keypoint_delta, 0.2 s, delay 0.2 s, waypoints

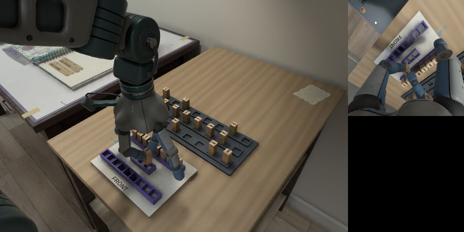R -73 417 375, 0 100 0, 68 1 74, 11, tips 0 -15 157, 98 0 156, 0 15 157, -98 0 155. Base. Camera 499, -2 65 76, 100 3 0

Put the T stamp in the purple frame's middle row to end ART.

R501504501508501508494501492t500508496i500500500m500485492r500500500 B500500500
